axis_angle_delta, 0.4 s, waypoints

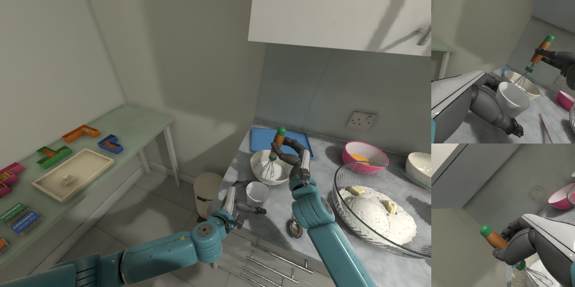R 571 -97 194, 69 72 -1, 72 -69 3, 22, tips 17 33 123, 21 70 126, 4 70 126. L 452 -47 55, 45 -82 -36, -88 -47 -2, 90, tips 15 6 125, 21 -100 126, 4 -99 126. Base. Head 12 41. Camera 122 17 558, 74 15 -66, 20 -98 0

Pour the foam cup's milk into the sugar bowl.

right position: 0.0 0.0 0.0; rotation: 0.29 -0.28 0.92 0.1; gripper: 0.8; thumb: 0.3 2.6 -1.1; index: 0.0 -1.7 -0.4; middle: 0.0 -1.0 -0.3
left position: 0.0 0.0 0.0; gripper: 9.0; thumb: 0.0 0.0 0.0; index: 0.0 0.0 0.0; middle: 0.0 0.0 0.0
base: 0.0 0.0 0.0
